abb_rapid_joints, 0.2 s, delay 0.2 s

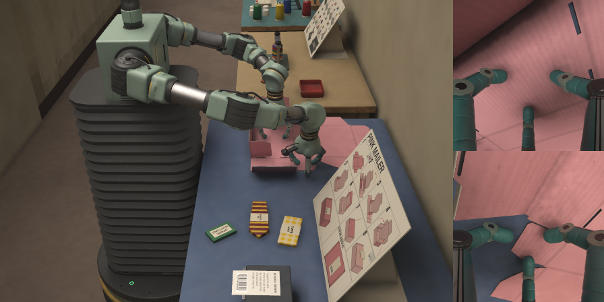R joints 82 24 -106 66 -101 74 108, 594 -141 5, 0 19 -98, 0 98 19, 44, tips 0 -30 132, 26 15 132, -26 15 133. L joints 69 23 -83 93 -144 108 125, 491 75 15, 0 -1 -100, 0 100 -1, 68, tips 0 41 144, 36 -20 144, -37 -22 144. Torso joints 343. Base. Camera 434 -1546 980, -7 84 -54, 100 6 -4
T_ROB_R: MoveAbsJ [82.2,24.3,-105.6,66.2,-100.5,73.8,108.3], vmax, fine, tool0;
T_ROB_R: g_MoveTo 44.5;
T_ROB_R: Set_thumb [0.0,-30.2,132.2];
T_ROB_R: Set_index [26.2,15.4,132.3];
T_ROB_R: Set_middle [-26.1,15.1,132.7];
T_ROB_L: MoveAbsJ [68.5,22.6,-82.9,93.5,-144.2,108.0,125.1], vmax, fine, tool0;
T_ROB_L: g_MoveTo 68.1;
T_ROB_L: Set_thumb [0.0,41.4,143.9];
T_ROB_L: Set_index [35.9,-20.5,144.4];
T_ROB_L: Set_middle [-37.4,-21.9,144.4];
Set_torso [343.5];
Set_base [0.0,0.0,0.0];

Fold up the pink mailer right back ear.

T_ROB_R: MoveAbsJ [82.0,22.0,-105.5,65.3,-100.8,73.9,109.8], vmax, fine, tool0;
T_ROB_R: g_MoveTo 45.4;
T_ROB_R: Set_thumb [0.0,-30.8,132.9];
T_ROB_R: Set_index [26.4,15.5,132.4];
T_ROB_R: Set_middle [-25.7,15.1,132.3];
T_ROB_L: MoveAbsJ [67.1,22.6,-83.4,92.5,-144.9,106.6,125.1], vmax, fine, tool0;
T_ROB_L: g_MoveTo 69.4;
T_ROB_L: Set_thumb [0.0,42.1,144.8];
T_ROB_L: Set_index [38.9,-26.5,146.4];
T_ROB_L: Set_middle [-33.4,-17.9,144.4];
